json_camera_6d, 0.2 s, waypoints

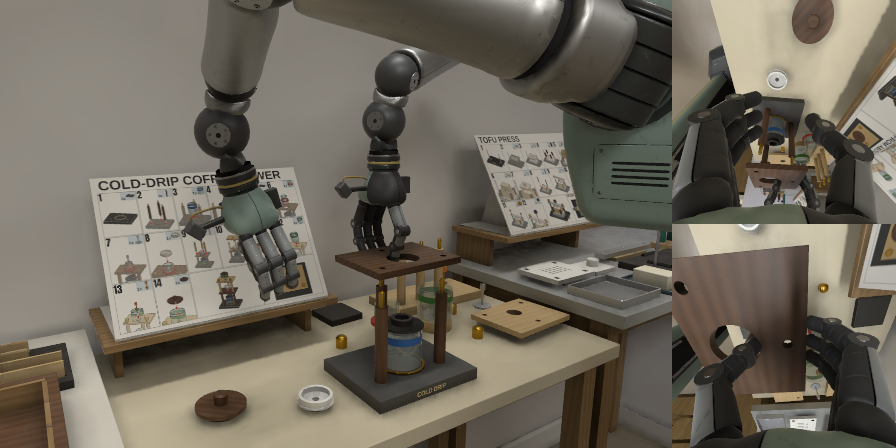R 88 46 951, 1 98 20, -52 -16 84, 49, tips 0 -35 145, 23 32 146, 0 32 147, -23 32 147. L -106 84 790, 23 92 32, -53 -16 83, 49, tips 0 34 145, 23 -33 146, 0 -33 147, -23 -32 147. Base. Camera 466, -1 -98 -20
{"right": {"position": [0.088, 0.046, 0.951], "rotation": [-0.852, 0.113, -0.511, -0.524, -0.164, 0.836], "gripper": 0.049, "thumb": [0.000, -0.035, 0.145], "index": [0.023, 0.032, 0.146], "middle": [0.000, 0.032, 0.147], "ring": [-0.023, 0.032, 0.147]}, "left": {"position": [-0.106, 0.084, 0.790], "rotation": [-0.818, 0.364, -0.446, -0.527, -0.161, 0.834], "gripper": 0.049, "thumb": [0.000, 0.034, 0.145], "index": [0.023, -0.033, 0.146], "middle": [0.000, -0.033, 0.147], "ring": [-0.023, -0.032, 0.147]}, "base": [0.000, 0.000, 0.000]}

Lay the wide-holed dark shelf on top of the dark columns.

{"right": {"position": [0.088, 0.063, 0.954], "rotation": [-0.854, 0.109, -0.509, -0.521, -0.162, 0.838], "gripper": 0.034, "thumb": [0.000, -0.013, 0.138], "index": [0.023, 0.021, 0.144], "middle": [0.000, 0.020, 0.144], "ring": [-0.023, 0.020, 0.144]}, "left": {"position": [-0.105, 0.084, 0.791], "rotation": [-0.817, 0.364, -0.447, -0.528, -0.161, 0.834], "gripper": 0.050, "thumb": [0.000, 0.035, 0.145], "index": [0.023, -0.033, 0.147], "middle": [0.000, -0.033, 0.147], "ring": [-0.023, -0.033, 0.147]}, "base": [0.000, 0.000, 0.000]}
